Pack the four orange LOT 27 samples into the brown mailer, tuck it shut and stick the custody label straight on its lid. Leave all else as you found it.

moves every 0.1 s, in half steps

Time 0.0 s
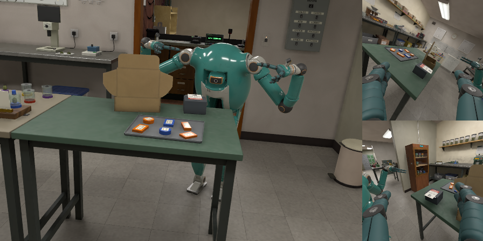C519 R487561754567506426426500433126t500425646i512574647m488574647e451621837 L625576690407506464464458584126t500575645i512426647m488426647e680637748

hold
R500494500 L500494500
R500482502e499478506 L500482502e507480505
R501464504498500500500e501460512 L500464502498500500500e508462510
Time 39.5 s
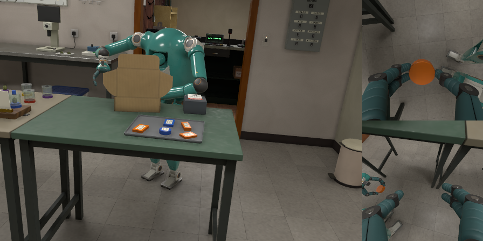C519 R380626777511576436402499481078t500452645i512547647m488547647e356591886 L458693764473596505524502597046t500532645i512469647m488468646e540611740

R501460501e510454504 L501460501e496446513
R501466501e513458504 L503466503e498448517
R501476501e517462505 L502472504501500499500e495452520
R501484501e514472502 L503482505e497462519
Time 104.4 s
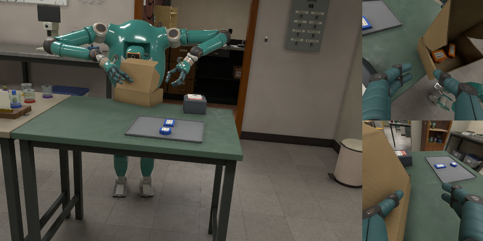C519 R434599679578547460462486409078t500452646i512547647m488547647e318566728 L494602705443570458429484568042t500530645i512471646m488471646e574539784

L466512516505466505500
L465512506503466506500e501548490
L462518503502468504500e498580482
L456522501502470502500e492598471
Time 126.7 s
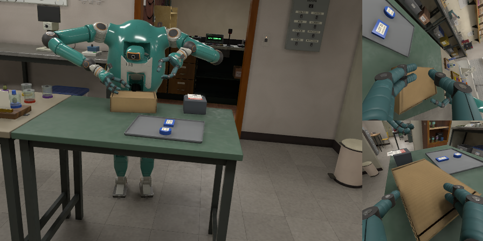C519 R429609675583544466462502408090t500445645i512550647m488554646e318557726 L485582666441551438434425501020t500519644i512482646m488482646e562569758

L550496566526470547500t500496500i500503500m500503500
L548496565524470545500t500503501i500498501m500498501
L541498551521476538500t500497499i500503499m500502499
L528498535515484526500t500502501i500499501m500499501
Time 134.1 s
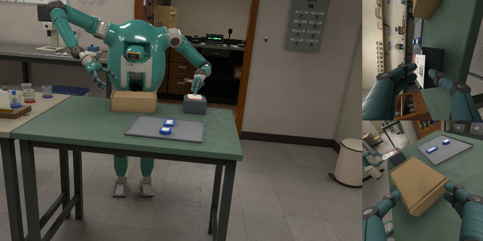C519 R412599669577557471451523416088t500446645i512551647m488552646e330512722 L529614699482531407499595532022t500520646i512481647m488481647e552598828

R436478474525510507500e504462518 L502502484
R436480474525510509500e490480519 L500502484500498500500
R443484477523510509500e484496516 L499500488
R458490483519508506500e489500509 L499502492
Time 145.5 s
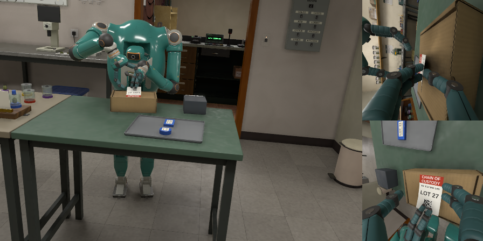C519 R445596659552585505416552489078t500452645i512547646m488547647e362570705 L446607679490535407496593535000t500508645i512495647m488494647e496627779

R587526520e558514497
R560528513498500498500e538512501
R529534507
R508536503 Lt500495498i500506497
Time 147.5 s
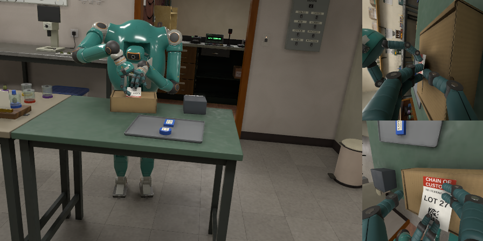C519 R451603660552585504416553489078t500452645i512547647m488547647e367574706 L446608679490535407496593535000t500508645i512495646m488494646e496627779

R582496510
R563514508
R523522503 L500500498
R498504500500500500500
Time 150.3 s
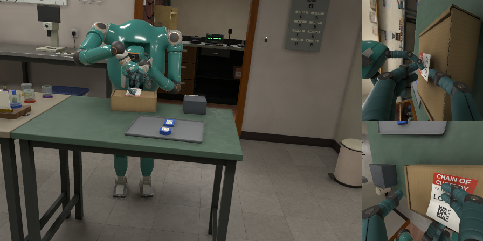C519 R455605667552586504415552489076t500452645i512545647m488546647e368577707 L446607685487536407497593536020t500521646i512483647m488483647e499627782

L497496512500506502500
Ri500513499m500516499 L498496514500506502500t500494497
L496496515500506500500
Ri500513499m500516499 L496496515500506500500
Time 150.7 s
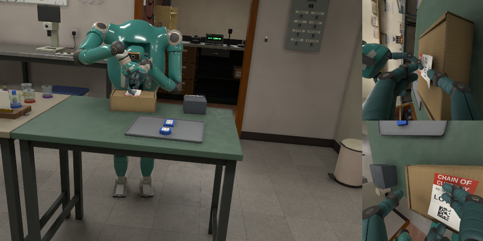C519 R455605667552586504415552489078t500452645i512548647m488547647e368576707 L445606688483535408499593536016t500516644i512483647m488483647e501627783

Lt500500501
Lt500502502
hold
hold
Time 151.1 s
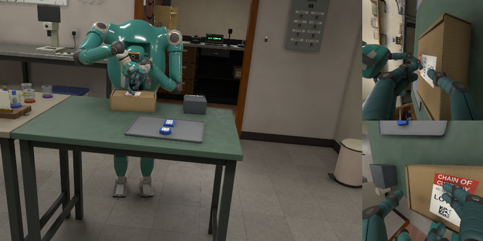C519 R455605667552586504415552488078t500452645i512548647m488547646e368576707 L445607688482535408499593536017t500518645i512483647m488483647e502627784

hold
hold
Ri500511500 L500500496
L501500494
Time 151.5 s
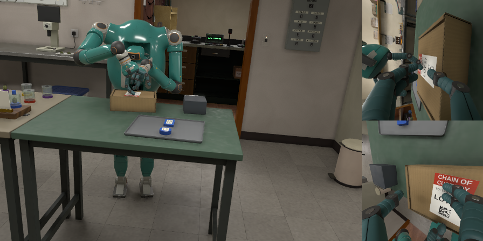C519 R455605667552586504415552488078t500452645i512548647m488548647e368576707 L445606688482535408499593536018t500518645i512483647m488483647e502627784

Ri500510500m500514500
hold
hold
R498522498502496498500
R498522500502492498500
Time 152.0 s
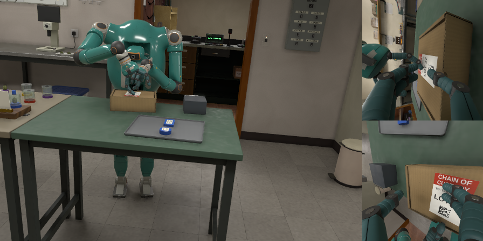C519 R455605667552586505415552487078t500452645i512548647m488547647e368576707 L445606688482535408499593536018t500518645i512483647m488483647e502627783

R500522500502490498500m500514499
R500522502502488498500i500509499
R500522502500486498500
R500524502502486498500i500508500
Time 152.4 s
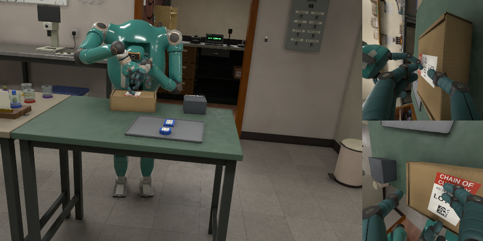C519 R455605668551586509417552479079t500452645i512549646m488547647e369576706 L445606688482535408499593536018t500518645i512483647m488483647e502627783

R500522502502488498500i500507500
R500522500502490498500
Ri500506501 L500502498
Ri500505501
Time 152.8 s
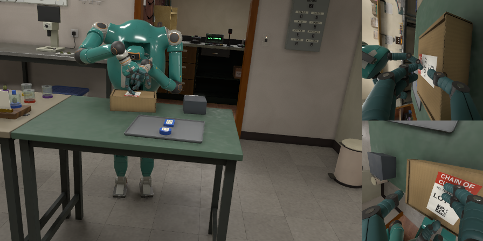C519 R455605668550586511418552475079t500452645i512550646m488547647e370575706 L445606688482535408499593536018t500518645i512483647m488483647e502627783

Ri500504501
hold
Ri500503501 L502500498
Rm500514498 L506492497
L512486497504500502500
Ri500502502 L525486489517502504500
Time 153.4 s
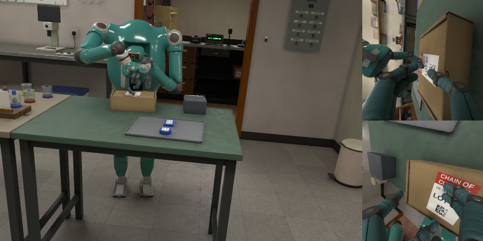C519 R455605668550586511418551475079t500452645i512549646m488548647e370575706 L446605688482536408498593537018t500518645i512483647m488483647e502627782

R502522500i500502502m500513499 L540490479531506506500
Ri500502502 L551496470546508511500
Ri500502501m500512499 L554502467552508512500
Ri500502501 L543508473543508509500
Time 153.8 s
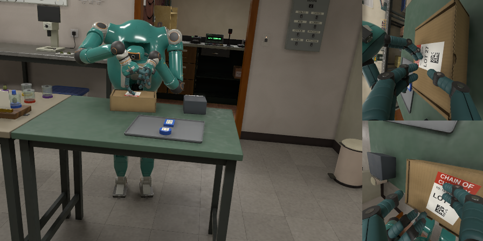C519 R455605668550586511418551475079t500452645i512548647m488548646e370575706 L456604683475560424495578563018t500518645i512483647m488483647e504623769

Ri500502501 L528512482529506507500
Rm500511499 L513518490517504504500
Ri500501501 L505520495
L502518498
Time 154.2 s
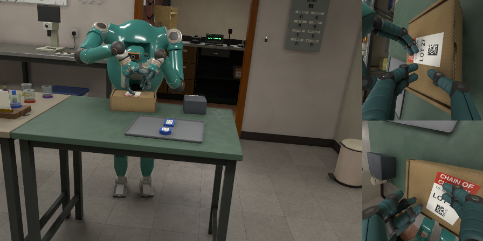C519 R455605668550586511418551475079t500452645i512548647m488548646e370575706 L459607681470569434495568573018t500518645i512483647m488483647e505621764

L500514498
Rm500511500 L500508498
hold
hold
hold
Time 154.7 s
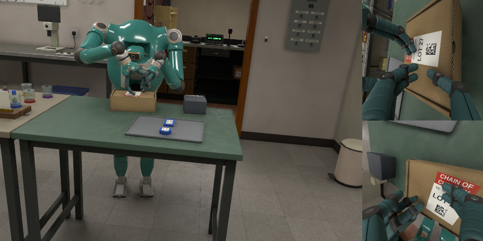C519 R455605668550586511418551475078t500452645i512547647m488548646e370575706 L459609681470569434495568573017t500517645i512483647m488483647e505621766

Ri500502500m500510500 Lt500502501
hold
L502504498
Ri500503500m500510501
Lt500503501
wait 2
L502506498
L502508498t500504501
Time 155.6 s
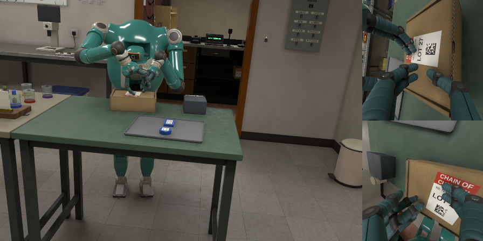C519 R455605668550586512418551475078t500452645i512547647m488547646e370575706 L459609681470569434495568573016t500516645i512483647m488483647e505621766

hold
Rm500510501 L502508496
Lt500506502
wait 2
L500506496t500507502
L498506496
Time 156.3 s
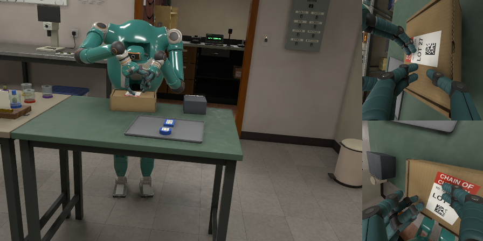C519 R455605668550586512418551475078t500452645i512547647m488547646e370575706 L459609681470569434495568573016t500516645i512483647m488483647e505621766

Ri500504500 L494508497t500508503
Rm500509501 L489508495
L485506496
L485506496t500509503
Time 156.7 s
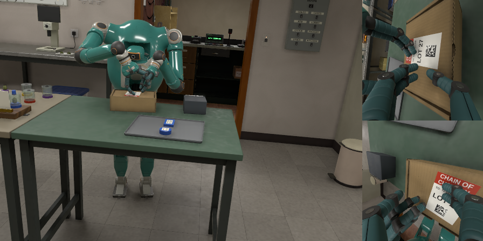C519 R455605668550586512418551475078t500452645i512547647m488548646e370575706 L458609681471569434495568573016t500516645i512483647m488483647e504621765

L488508497
L488508497t500509503
L488508497
L490508497t500510503
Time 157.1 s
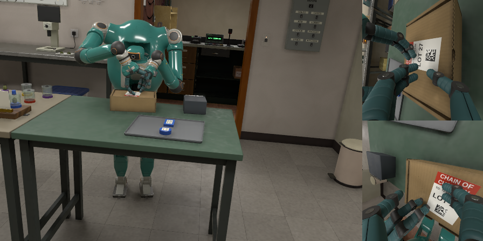C519 R455605668550586512418551475078t500452645i512547647m488548646e370575706 L456609681471569434495568573016t500517645i512483647m488483647e503621765

Rm500508502 L492508497
hold
Lt500511503
hold
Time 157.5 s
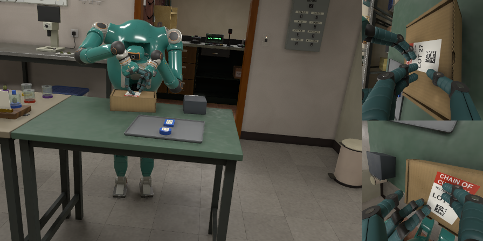C519 R455605668550586512418551475078t500452645i512548647m488547647e370574706 L455609681471569434495568573016t500517645i512483647m488483647e502621765

R504518501501504496500
R504502501501522496500m500509500 L500502498t500511503
R498486500502540496500i500502499 L506492499t500512503
R470488482502532496500i500499499 L527478505
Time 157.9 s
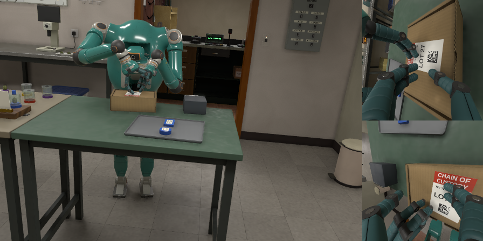C519 R454603667551586503415551490083t500452645i512550646m488554648e367576706 L456607681470569434495568573022t500523647i512483647m488483647e502621764

R443498463i500497500m500499499 L550466512
R456518469m500494499 L575460521500502500500t500498499
R484526488m500493499 L598462524500506500500t500497498i500495500m500495500
R504508500 L611466519500520500500t500505498i500487500m500486500
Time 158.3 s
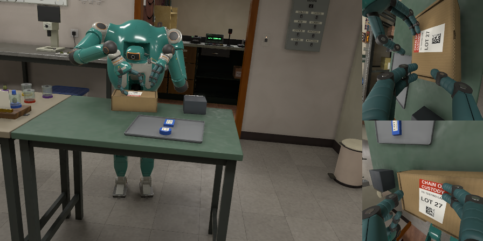C519 R446605662553585502415553492078t500452645i512547646m488548646e361576708 L470600685469569434496568573026t500525647i512482647m488483647e511619763

R514488502m500499500 L612468508500532500500t500515499i500479500m500479500e614464508
R551486504 L595472502500532500500t500518499i500478500m500478500e608458507
R582500508 L569478502500526500500e581462506
R563520508 L534490502502516500500e543478505
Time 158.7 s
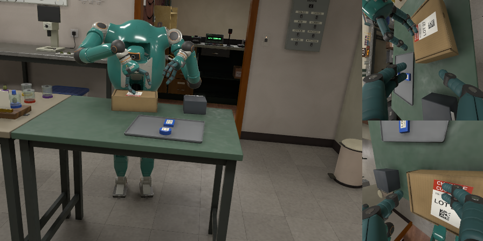C519 R458604664552585502415552492078t500452645i512547647m488547646e369574706 L491593686455569443513568572067t500543645i512459647m488459647e531611765

R525526503 Lm500497500e516490502
R500504502 L498500498i500499500
R497486510
R499486542
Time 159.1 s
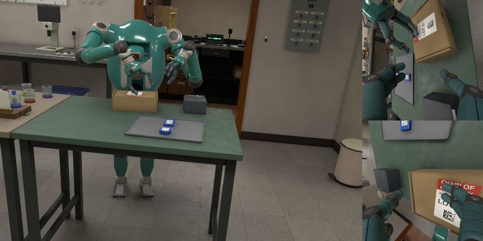C519 R459603665552585502415552492077t500452645i512547647m488546646e371574706 L492592686455569444514568572070t500544645i512457647m488457647e534610765

R501500572500500498500m500501500e474532515
R499520557
R498526520
R498506500
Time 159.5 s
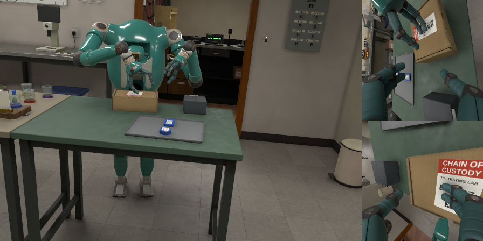C519 R459605675553585501415553492076t500452645i512545646m488546646e367580709 L492592686455569444514568572070t500544645i512457647m488457647e533610765

R490486499
R451484496
R419498494
R435518494 L498502500
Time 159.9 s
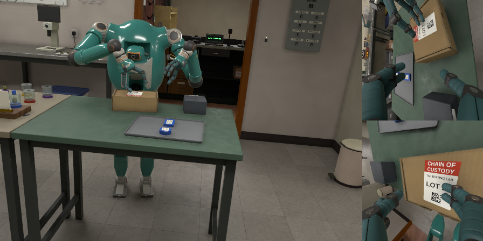C519 R448604674553585501415553492078t500452645i512547647m488547646e359579710 L492593686455569444514568572070t500544645i512457647m488457647e533610765

R477524497
R500504502
R503486508
R501486526
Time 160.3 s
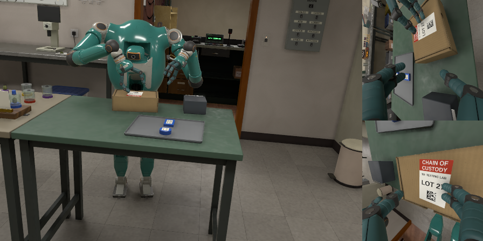C519 R447603675553585502415553492077t500452645i512547647m488547646e357580710 L492593686455569444514568572070t500544645i512457647m488457647e533610765

R499498542
R500516534
R502524514
R502504502
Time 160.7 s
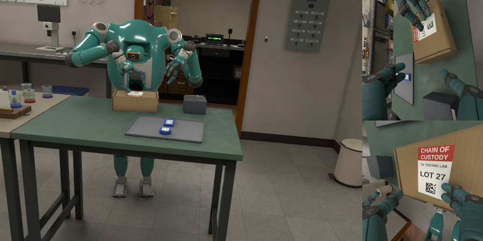C519 R447606680553585501415553492076t500452645i512545646m488546646e354582712 L492593686455569444514568572070t500544645i512457647m488457647e533610765

R506484499
R526484501
R541498503e537504491
R531518502
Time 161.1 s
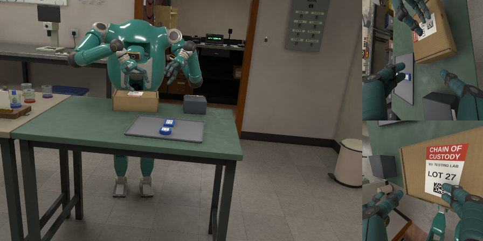C519 R453604681553585502415553492078t500452645i512547647m488547646e359581711 L492593686455569444514568572070t500544645i512457647m488457647e533610765

R512522501
R502502500
R506484501
R527484503
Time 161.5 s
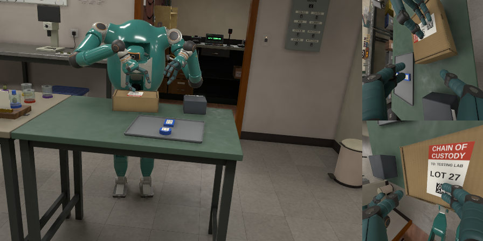C519 R454604681553585502415552492077t500452645i512546647m488547646e361581710 L491593686455569444514568572070t500544645i512457647m488457647e533610765

R541496503
R531516502
R512526501
R500520500
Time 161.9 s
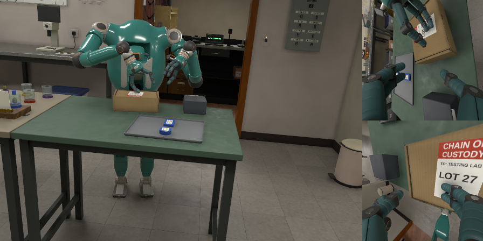C519 R460606681553585502415553492076t500452645i512545646m488545646e365581709 L492593686455569444514568572070t500544645i512457647m488457647e533610765

R498512500
Ri500504500m500503501
Rm500504501
Ri500506500m500505501
Rm500506501
Ri500507500 L500498500
Ri500508501m500507501
Rm500507501
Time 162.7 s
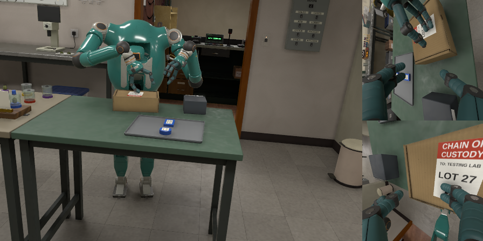C519 R460606681552585502415552492075t500452645i512544646m488545646e365581709 L492593687455569444514568572070t500544645i512457647m488457647e533610765

Ri500508500m500508501
Ri500508500
Ri500509500m500508501
R498508500m500509500
R496498500i500509500
R488482501i500509500m500509500
